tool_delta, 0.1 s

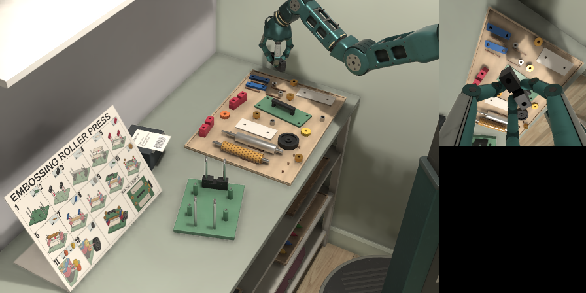R 201 1135 1785, 0 100 0, 85 0 -52, 24, tips 0 -19 151, 20 12 152, -16 9 151. Base. Camera 1303, 1 65 76, 100 -1 0

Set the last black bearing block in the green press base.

R498499500500500500485t500504498i489493495m507496497 B496500490
